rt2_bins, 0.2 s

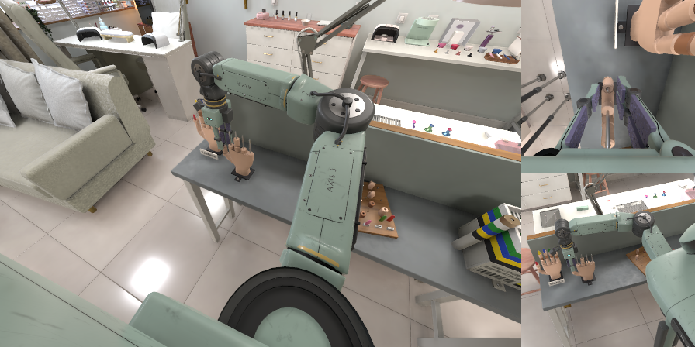R 677 341 129, 0 0 -100, 100 -9 0, 27. Base. Camera 230 28 565, 61 23 -75, 35 -93 0

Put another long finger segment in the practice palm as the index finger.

0 129 128 167 128 128 128 198 128 128 128
